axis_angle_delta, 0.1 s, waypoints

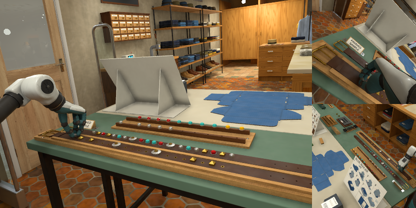R 398 -279 39, 0 0 -100, 100 6 0, 5, tips 16 36 124, 24 55 126, 7 56 125, -10 42 58, -22 41 53. Base. Camera -116 -975 343, 81 52 -27, 52 -85 -10

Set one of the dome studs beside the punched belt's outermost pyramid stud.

position: 0.0 -0.1 -0.3; rotation: -0.17 -0.44 -0.88 0.4; gripper: 0.0; thumb: 0.0 0.6 -0.2; index: -0.1 -0.3 -0.1; middle: 0.0 -0.4 -0.2; ring: 0.1 -0.1 0.0; little: 0.1 0.0 0.1
base: 0.0 -0.1 0.0
